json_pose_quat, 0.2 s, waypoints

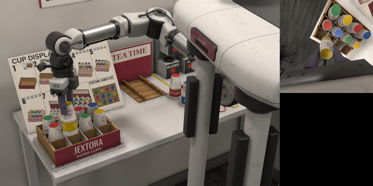R 436 490 206, 0 -1 -100, 88 -47 0, 42. Base. Camera -751 534 869, 86 -21 -47, -25 -97 -1
{"arm": {"position": [0.436, 0.490, 0.206], "rotation": [0.004, 0.858, 0.514, -0.004], "gripper": 0.042}, "base": [0.000, 0.000, 0.000]}

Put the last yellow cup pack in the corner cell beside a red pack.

{"arm": {"position": [0.430, 0.520, 0.190], "rotation": [0.002, 0.858, 0.514, -0.001], "gripper": 0.039}}
